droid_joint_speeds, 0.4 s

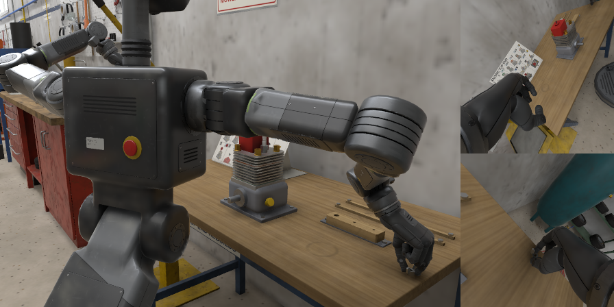R joints 95 113 -124 121 -143 82 -54, 175 -594 776, 0 0 -100, -19 -98 0, 2, tips 14 35 124, 16 61 126, 6 45 67, -10 40 59, -21 39 53. L joints 138 76 -109 96 125 -83 -37, 410 361 1114, 0 0 -100, -50 87 1, 12, tips 17 -28 106, 17 -67 108, 6 -43 74, -10 -40 66, -21 -39 59. Torso joints 253. Base. Camera -688 -572 1233, 87 42 -24, 43 -90 -1

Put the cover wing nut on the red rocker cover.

[-0.02, 0.07, 0.16, 0.08, 0.06, 0.09, -0.10, 1.00, 0.003, 0.000, 0.001, 0.000, 0.000, 0.000, 0.000, 0.000, -0.008, -0.002, 0.002, -0.002, -0.001, 0.002, -0.003, 0.00, 0.00, 0.00, 0.00, 0.00, 0.00, 0.00, 0.87, 0.000, 0.000, 0.000, 0.000, 0.000, 0.000, 0.000, 0.000, 0.000, 0.000, 0.000, 0.000, 0.000, 0.000, 0.000, 0.000, 0.000, 0.000, 0.000]
